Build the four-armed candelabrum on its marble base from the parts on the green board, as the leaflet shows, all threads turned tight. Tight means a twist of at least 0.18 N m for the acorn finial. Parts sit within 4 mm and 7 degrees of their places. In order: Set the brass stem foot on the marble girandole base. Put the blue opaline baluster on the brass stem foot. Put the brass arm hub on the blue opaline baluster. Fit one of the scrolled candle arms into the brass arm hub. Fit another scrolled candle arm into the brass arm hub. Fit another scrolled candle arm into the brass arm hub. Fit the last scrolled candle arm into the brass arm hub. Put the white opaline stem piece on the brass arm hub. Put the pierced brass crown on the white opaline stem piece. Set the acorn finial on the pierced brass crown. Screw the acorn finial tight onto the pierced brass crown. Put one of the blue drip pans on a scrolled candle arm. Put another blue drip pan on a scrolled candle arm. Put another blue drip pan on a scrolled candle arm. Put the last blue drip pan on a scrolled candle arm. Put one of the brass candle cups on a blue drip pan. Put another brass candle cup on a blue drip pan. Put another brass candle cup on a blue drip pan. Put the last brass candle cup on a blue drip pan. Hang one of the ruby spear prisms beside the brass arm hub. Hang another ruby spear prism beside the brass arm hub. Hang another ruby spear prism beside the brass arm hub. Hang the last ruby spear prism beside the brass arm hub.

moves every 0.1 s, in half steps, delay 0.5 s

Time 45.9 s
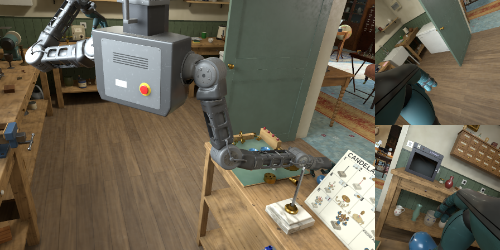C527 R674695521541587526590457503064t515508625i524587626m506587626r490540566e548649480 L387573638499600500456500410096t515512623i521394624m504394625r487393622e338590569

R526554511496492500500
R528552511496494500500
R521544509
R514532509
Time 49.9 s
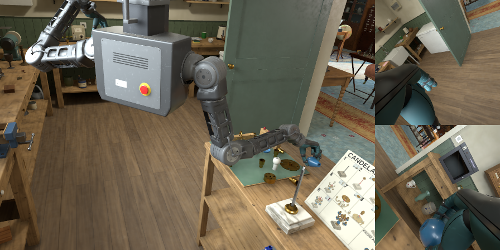C527 R663685530535588469587482547044t515516624i524575625m506574625r490543556e549650488 L387573638499600500456500410096t515512623i521394624m504394625r487393622e338590569

R444442417444512490500
R444442417446516487500
R446440416449520485500e481486445
R446440416455522483500
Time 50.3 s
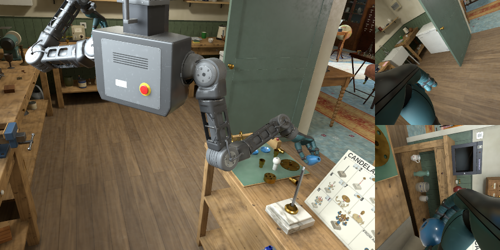C527 R651671513537565433587502550044t516516624i524576625m506574625r490543556e544650477 L387573638499600500456500410096t515512623i521394624m504394625r487393622e338590569

R447440413459522482500
R447442413462524480500
R450444416469526480500
R455452423475524480500e478482459
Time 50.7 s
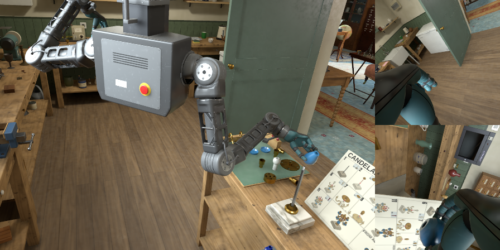C527 R639657495533531411592512538044t516516624i524576625m506574625r490543556e539648467 L387573638499600500456500410096t515512623i521394624m504394625r487393622e338590569

R467482444484516487500e481484469
R481510467492508495500
R493518488
Rt499520496
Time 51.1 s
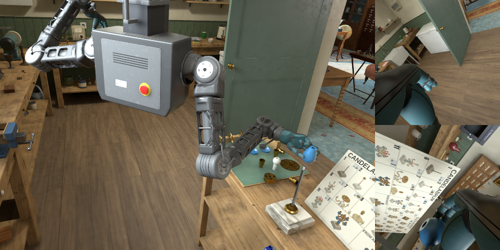C527 R627643477520501402598507520044t516516624i524576625m506574625r490543556e533645456 L387573638499600500456500410096t515512623i521394624m504394625r487393622e338590569

hold
hold
hold
R500502500494500502500
